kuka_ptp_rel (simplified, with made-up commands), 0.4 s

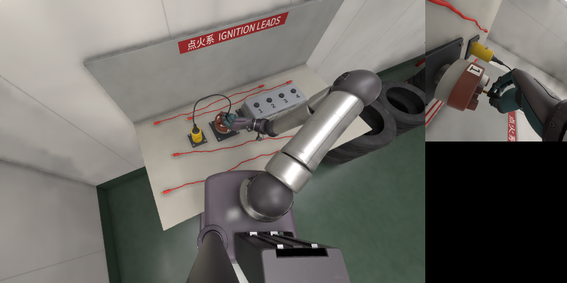R joints 43 69 21 110 -109 -67 -73, 481 71 142, 82 56 -16, -55 83 7, 9, tips 16 34 124, 24 58 126, 6 57 125, -10 43 56, -22 42 51. Torso joints 823. Base. Camera 4 151 837, 43 -1 -90, -2 -100 0

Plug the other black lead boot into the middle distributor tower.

PTP_REL {A1 -0.08, A2 0.74, A3 -0.16, A4 -0.49, A5 -0.12, A6 0.02, A7 -0.27}
GRIP(0.0)
